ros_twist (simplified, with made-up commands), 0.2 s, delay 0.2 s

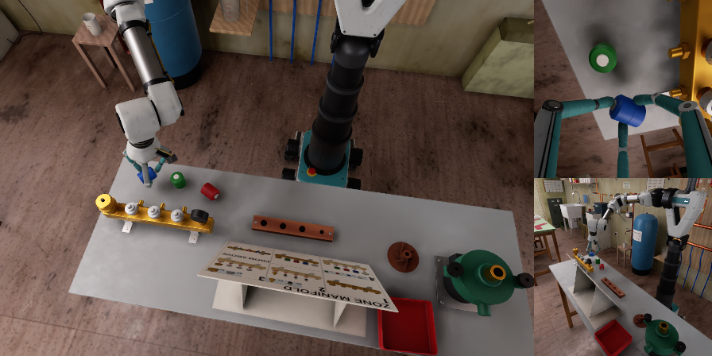R 439 -545 66, 1 -23 -97, 74 -65 16, 35, tips 0 -21 198, 21 12 199, -23 13 199. Base. Camera 825 -108 947, -44 -9 -89, -18 98 -2

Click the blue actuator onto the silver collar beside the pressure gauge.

twist: {linear: {x: 0.020, y: 0.021, z: 0.022}, angular: {x: -0.01, y: -0.09, z: 0.69}}
gripper: {position: 0.021}
thumb: {thumb_x: 0.000, thumb_y: 0.000, thumb_z: 0.000}
index: {index_x: 0.000, index_y: 0.000, index_z: 0.000}
middle: {middle_x: 0.000, middle_y: 0.000, middle_z: 0.000}
cmd_vel: {linear: {x: 0.000, y: 0.000}, angular: {z: 0.00}}
